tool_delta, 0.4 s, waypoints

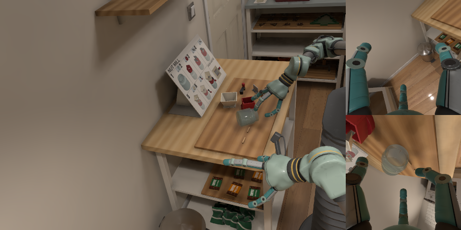R 232 878 1168, -69 71 -11, 16 0 -99, 93, tips 0 -87 144, 33 19 147, -33 19 147. L 85 704 636, -69 52 50, 63 9 77, 142, tips 0 82 147, 71 -41 147, -71 -41 147. Base. Camera 986, -11 58 81, 98 18 0

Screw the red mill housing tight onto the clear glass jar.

R500495538499500499505t500490496i501500500m500500500 L500500500500500500500 B500500500
